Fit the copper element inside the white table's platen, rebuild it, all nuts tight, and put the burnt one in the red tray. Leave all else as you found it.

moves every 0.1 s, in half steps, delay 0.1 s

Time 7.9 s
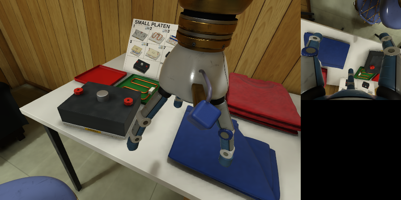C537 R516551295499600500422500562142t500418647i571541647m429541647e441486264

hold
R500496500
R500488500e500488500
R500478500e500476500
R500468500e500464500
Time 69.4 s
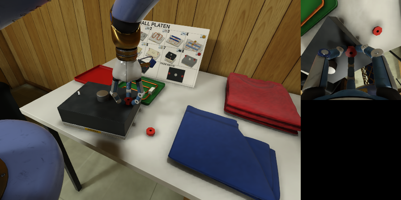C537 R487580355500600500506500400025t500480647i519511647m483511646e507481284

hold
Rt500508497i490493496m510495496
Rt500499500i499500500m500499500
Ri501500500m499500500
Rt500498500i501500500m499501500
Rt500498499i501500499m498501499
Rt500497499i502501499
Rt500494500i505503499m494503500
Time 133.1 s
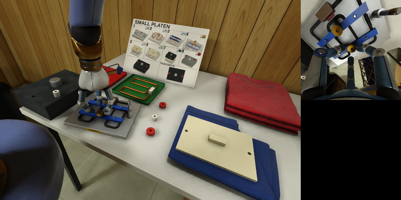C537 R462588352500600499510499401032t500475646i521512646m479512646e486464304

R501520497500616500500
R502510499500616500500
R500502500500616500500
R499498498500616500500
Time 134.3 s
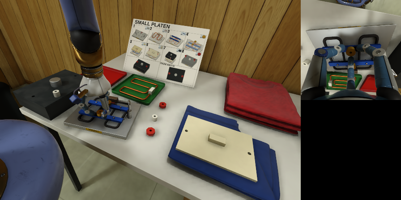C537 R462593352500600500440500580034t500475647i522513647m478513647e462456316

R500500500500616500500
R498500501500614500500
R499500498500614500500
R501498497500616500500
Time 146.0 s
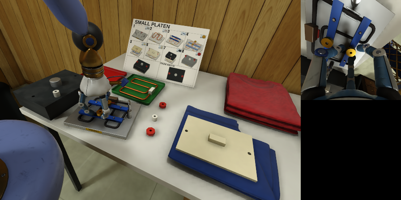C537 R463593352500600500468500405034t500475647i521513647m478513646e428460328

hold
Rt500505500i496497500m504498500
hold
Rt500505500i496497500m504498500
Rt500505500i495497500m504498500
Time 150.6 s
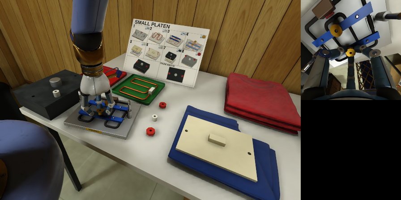C537 R462591352500600500532500405019t500482646i515509647m486509646e488467305

hold
hold
hold
R500486500500506500500
R502470499500516500500
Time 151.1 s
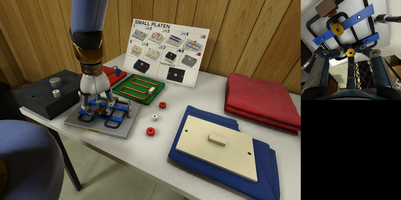C537 R462591352500600500534500406019t500482646i515509647m486509645e489467304

R514458493500550500500t500514494i485488491m512489493
R531454486500584500500t500512495i488489493m509491494
R551464480499604503500i487489492m510490493
R564482476499610503500t500515493i485488491m512490493
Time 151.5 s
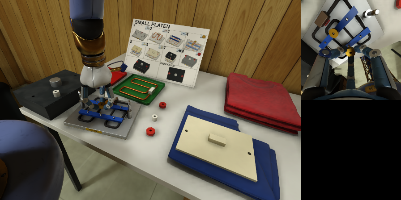C537 R466583350500600500499500400019t500482647i516508647m486508645e485460298

R570494475500610500500t500517492i483488490m514489492
R570498475500608500500t500518491i482487489m514488491
R570498475500608500500
R572498474500610500500
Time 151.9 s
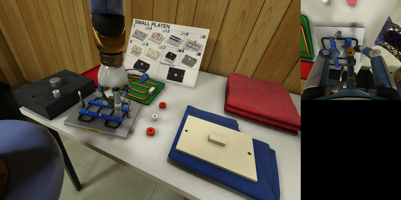C537 R480580345499600500426500432019t500481647i516508647m486508645e482455292

R572498474500610500500
R572498474500608500500
R570500475500608500500
R570500475499610498500
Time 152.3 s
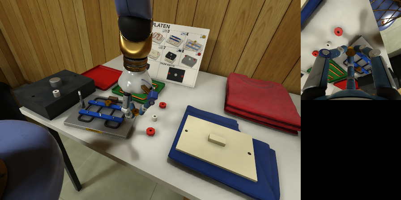C537 R496580340499600501400499508019t500481647i515508647m486508645e481454290

R570498475499610498500
R572498474500608500500
R571500472500608500500
R571500472500608500500
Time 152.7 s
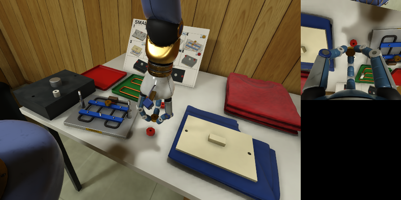C537 R511580334500600501438499579019t500481647i515508647m486508645e482454291

R570498475500610500500
R570500475500610500500
R570506475500608500500e520520512
R566516475500608500500e524524515
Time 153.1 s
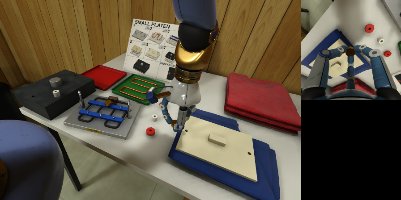C537 R526580329500600500516500599019t500481647i515508647m486508645e484457293

R552534479499608498500e525532526
R535550489499600498500
R518550495499564498500
R507538496501524497500
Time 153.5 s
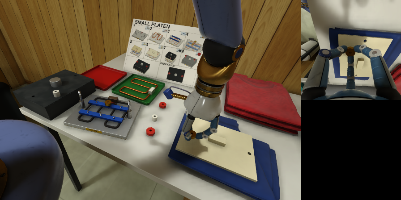C537 R538587324499600500581501558019t500481647i515508647m486508645e490464298

R499520498502504499500
Rt500516492i486488491m510490493
Rt500514494i488490493m508491495
Rt500516492i486488491m510489493
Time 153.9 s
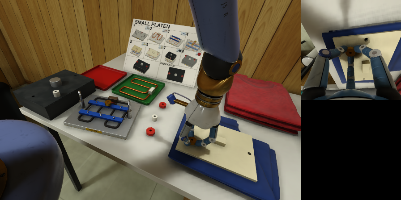C537 R539592324500600500587500549019t500482647i515508647m486508645e492467299

Rt500513495i489491494m509491495
R498500501t500504498i496497498m503497498
R498498501t500499500i501500500m500501500
Rt500499500i501500500m499501500
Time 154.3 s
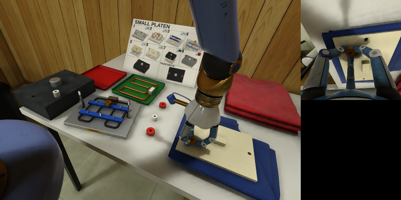C537 R539592324500600500587500549020t500481647i515508647m485508646e492467299

Rt500499500i502501500m499501500
R500500500t500498500i502501500m498501500
Rt500494500i506503500m495503500
Rt500494499i506503499m494504500
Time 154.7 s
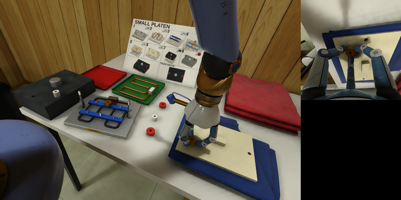C537 R539592324500600500587500549024t500479647i518510647m483510646e492467299

Rm495503500
Ri502502500
hold
R500496500
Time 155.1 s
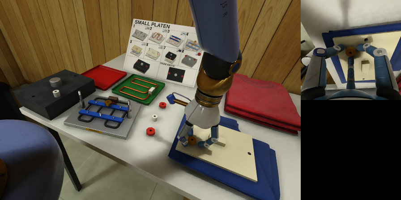C537 R539592324500600500587500549037t500473646i523513646m478513646e492467299

R500476500m500500501
R498454501500506500500
R491430505500528500500
R479418511500552500500
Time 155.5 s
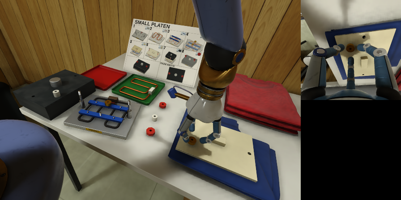C537 R538585324500600500589500545037t500473646i523514647m477513647e490464298

R453432527500568500500
R427458542499576503500
R414480552499578503500
R411494553500580500500
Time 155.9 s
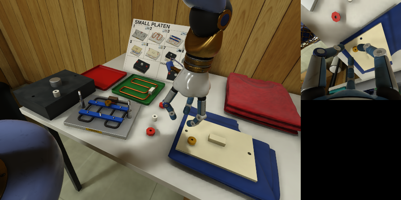C537 R527573331500600500600500496037t500473646i523514647m477513647e476455301

R411500553500580500500
R409500554501578502500
R409500554501578502500
R408500553501580502500
